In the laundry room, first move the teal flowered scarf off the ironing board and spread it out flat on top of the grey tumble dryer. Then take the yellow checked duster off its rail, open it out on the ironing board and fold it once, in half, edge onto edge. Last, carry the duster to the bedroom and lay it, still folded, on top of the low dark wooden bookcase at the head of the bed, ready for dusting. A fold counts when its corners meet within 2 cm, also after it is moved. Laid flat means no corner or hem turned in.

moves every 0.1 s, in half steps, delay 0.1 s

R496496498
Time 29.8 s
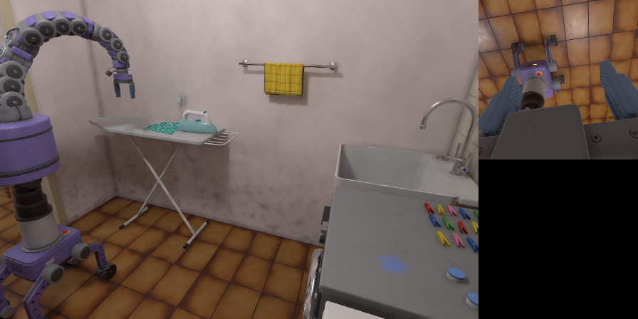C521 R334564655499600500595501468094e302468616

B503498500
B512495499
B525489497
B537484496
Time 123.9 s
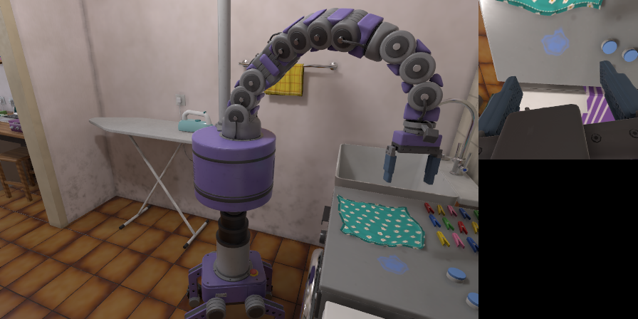C521 R617578414499600491600500491094e576483450

B499500506
B496500514
B494500523
B492500532
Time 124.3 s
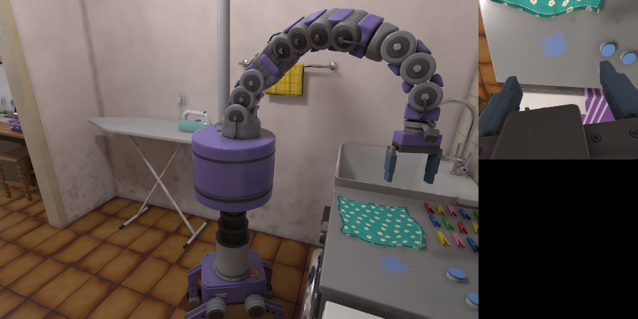C521 R618578416499600491600500493094e577483451

B489499541
B487499549
B486499556
B484499562
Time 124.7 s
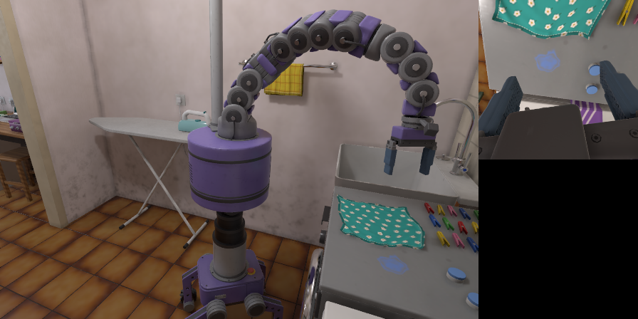C521 R624578430501600491600500505094e579483460

B482498568
B481498573
B481498576
B480498579
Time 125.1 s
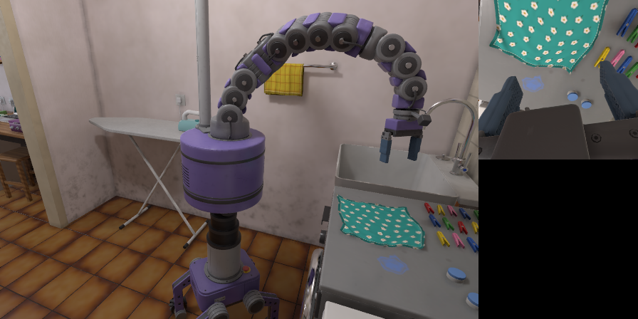C521 R632578459503600491596500528094e581483480

B479498581
B479498583
B479498582
B479498581
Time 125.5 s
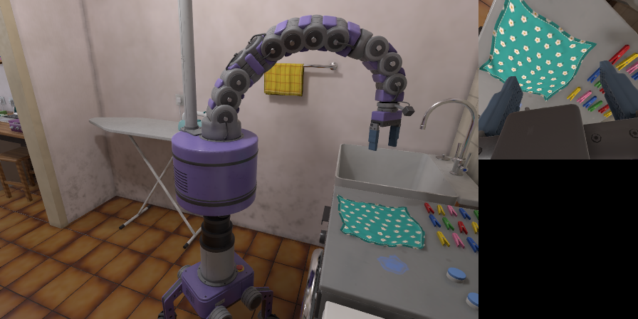C521 R633578487504600492588500547094e580483495

B480498579
B481498576
B481499571
B483499566
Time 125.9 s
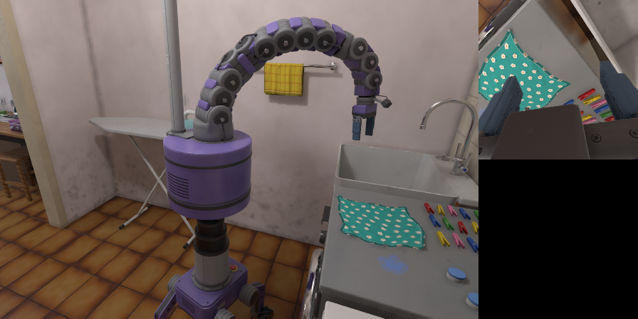C521 R628578518506600493574500567094e574483513

B484499561
B486499554
B488499546
B491499538
